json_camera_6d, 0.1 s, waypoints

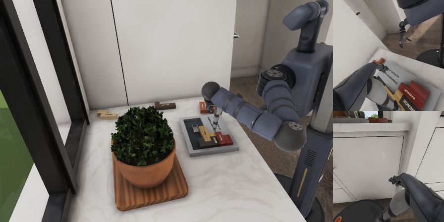R 577 85 1561, -9 99 -5, -97 -7 24, 96, tips 15 -12 123, 21 106 124, 4 106 125, -13 107 122, -28 104 102. L 226 37 1133, 6 85 53, -30 52 -80, 96, tips 15 12 123, 23 -106 124, 6 -107 125, -10 -40 66, -22 -40 59. Base. Camera 1649, -6 -84 -53
{"right": {"position": [0.577, 0.085, 1.561], "rotation": [-0.234, -0.070, -0.970, -0.968, -0.072, 0.238], "gripper": 0.096, "thumb": [0.015, -0.012, 0.123], "index": [0.021, 0.106, 0.124], "middle": [0.004, 0.106, 0.125], "ring": [-0.013, 0.107, 0.122], "little": [-0.028, 0.104, 0.102]}, "left": {"position": [0.226, 0.037, 1.133], "rotation": [0.950, 0.113, -0.289, -0.305, 0.522, -0.797], "gripper": 0.096, "thumb": [0.015, 0.012, 0.123], "index": [0.023, -0.106, 0.124], "middle": [0.006, -0.107, 0.125], "ring": [-0.010, -0.040, 0.066], "little": [-0.022, -0.040, 0.059]}, "base": [0.000, 0.000, 0.000]}

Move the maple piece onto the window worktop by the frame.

{"right": {"position": [0.577, 0.084, 1.561], "rotation": [-0.234, -0.073, -0.969, -0.968, -0.073, 0.239], "gripper": 0.096, "thumb": [0.015, -0.012, 0.123], "index": [0.021, 0.106, 0.124], "middle": [0.004, 0.106, 0.125], "ring": [-0.013, 0.107, 0.122], "little": [-0.028, 0.104, 0.102]}, "left": {"position": [0.226, 0.037, 1.132], "rotation": [0.949, 0.116, -0.295, -0.311, 0.522, -0.794], "gripper": 0.096, "thumb": [0.015, 0.012, 0.123], "index": [0.023, -0.105, 0.124], "middle": [0.006, -0.107, 0.126], "ring": [-0.010, -0.040, 0.066], "little": [-0.021, -0.040, 0.059]}, "base": [0.000, 0.000, -0.043]}
